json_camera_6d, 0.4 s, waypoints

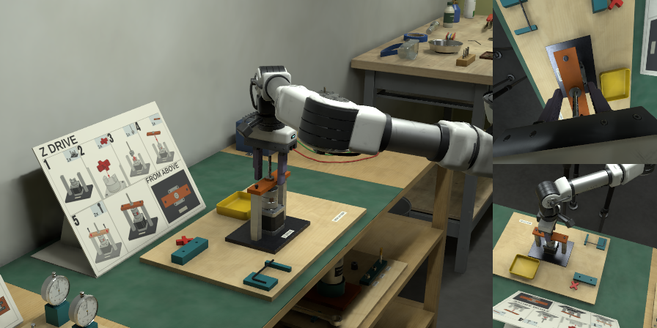R 53 29 1651, -1 93 36, -86 -19 47, 48. Base. Camera 761, 0 -94 -35
{"arm": {"position": [0.053, 0.029, 1.651], "rotation": [-0.510, 0.306, -0.804, -0.860, -0.189, 0.474], "gripper": 0.048}, "base": [0.000, 0.000, 0.000]}

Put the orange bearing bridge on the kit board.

{"arm": {"position": [0.053, 0.033, 1.652], "rotation": [-0.510, 0.306, -0.804, -0.860, -0.189, 0.474], "gripper": 0.048}, "base": [0.000, 0.000, 0.000]}
